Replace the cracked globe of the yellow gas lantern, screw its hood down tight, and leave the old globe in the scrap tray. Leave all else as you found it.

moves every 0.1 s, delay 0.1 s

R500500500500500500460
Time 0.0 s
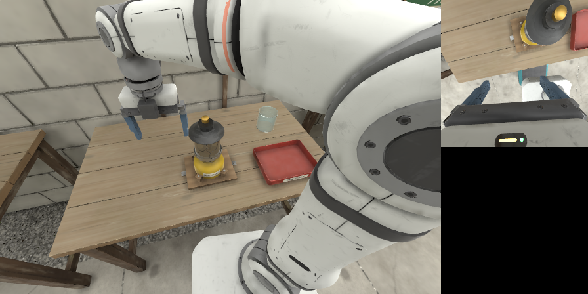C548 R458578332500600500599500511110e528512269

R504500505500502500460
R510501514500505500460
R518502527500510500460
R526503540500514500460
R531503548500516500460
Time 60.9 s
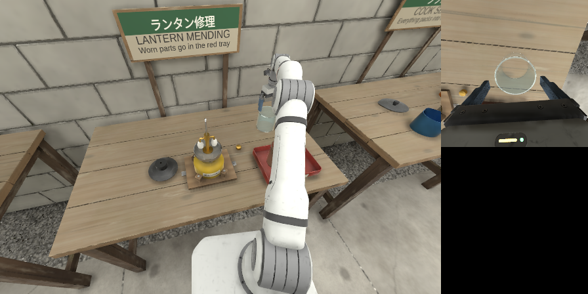C548 R564637444500600500591500542110e547563353

R501519500
R500516500
R500512500
R500507500
hold
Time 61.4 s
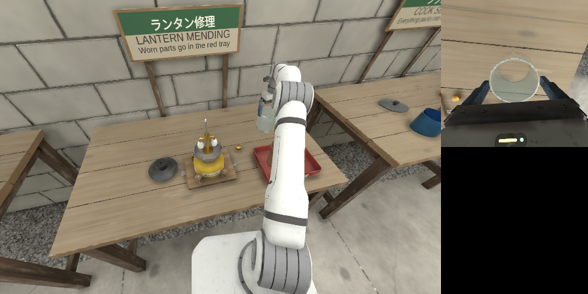C548 R564645444500600500591500542110e547565354

hold
R500499500500500500460
R500500500500500500460
R500500500500500500460
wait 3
R500500499500500500460
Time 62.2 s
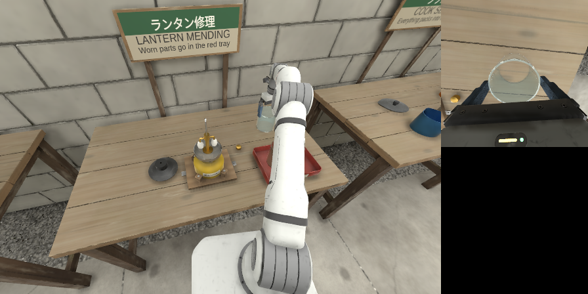C548 R564646444500600500591500542105e547566354

R500500499500500500490
R500500499500500500490
R500500500500500500490
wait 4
R500490500
R499477499
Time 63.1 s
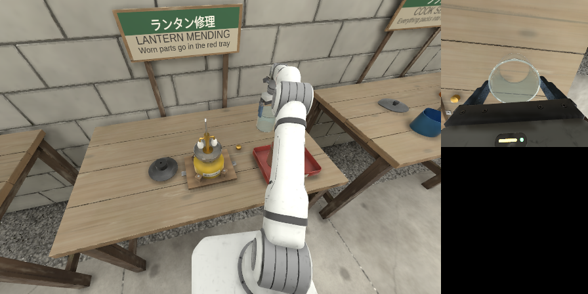C548 R564646444500600500591500542105e547565354

R495460495
R490450489
R481448481
R474452474
R469456470
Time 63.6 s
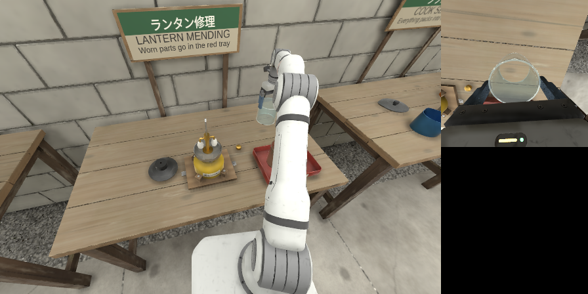C548 R560628440500600500591500542105e544556348

R469457469
R468458470
R469458469
R468458469
R469457469
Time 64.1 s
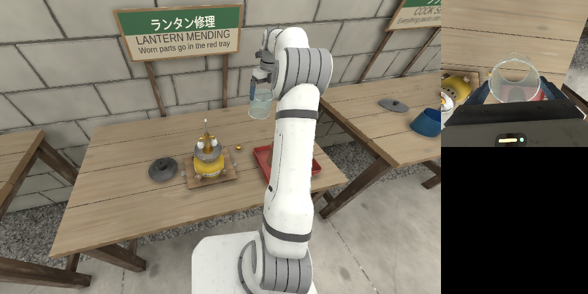C548 R543604424500600500591500542105e535534329

R469457469
R469458470
R469458470
R468458470
R468459469
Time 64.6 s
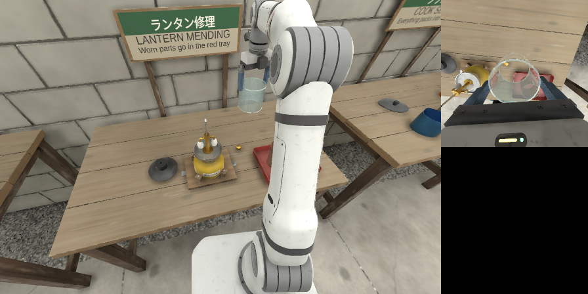C548 R527583409500600500591500542105e529524313

R468460468
R466464466
R463469464
R460477462
R459484461
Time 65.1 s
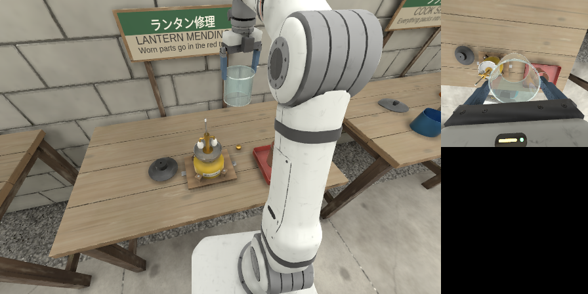C548 R511566394500600500591500542105e525519301

R458493460
R458502460
R461516462
R467529468
R477541478
